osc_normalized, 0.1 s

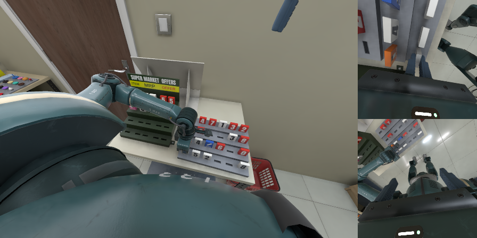R 288 -3 539, 0 0 -100, 0 -100 0, 110. L 331 189 53, 0 -1 -100, -93 -36 0, 11. Base. Head 37 47. Camera 93 48 557, 55 41 -73, 60 -80 0

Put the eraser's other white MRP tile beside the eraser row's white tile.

[0.000, 0.000, 0.000, 0.000, 0.000, 0.000, -1.00, 0.005, 0.004, 0.037, 0.000, 0.000, 0.000, 1.00, 0.000, 0.000, 0.000, 0.000, 0.000]
